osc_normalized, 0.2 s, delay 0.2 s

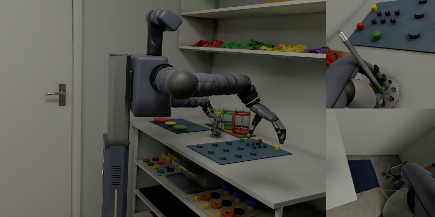R 398 -441 241, 0 0 -100, 87 -50 0, 96, tips 15 -12 123, 21 106 124, 4 106 125, -13 107 122, -28 104 102. L 553 418 24, -18 -28 -94, -82 57 -1, 5, tips 14 -37 123, 24 -53 124, 6 -60 124, -10 -43 56, -22 -42 51. Base. Camera -263 -1557 565, 23 96 -19, 97 -22 5

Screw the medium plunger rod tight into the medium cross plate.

[0.000, 0.000, 0.000, 0.000, 0.000, 0.000, -1.00, 0.000, 0.000, 0.000, 0.000, 0.000, 0.000, 0.000, 0.000, 0.000, 0.000, 0.000, 0.000, 0.000, 0.000, 0.000, 0.001, 0.003, 0.021, 0.000, 0.000, 0.000, 0.81, -0.001, 0.024, 0.002, 0.002, -0.025, 0.001, 0.000, -0.027, 0.001, 0.000, 0.000, 0.000, 0.000, 0.000, 0.000, 0.000, 0.000, 0.000]
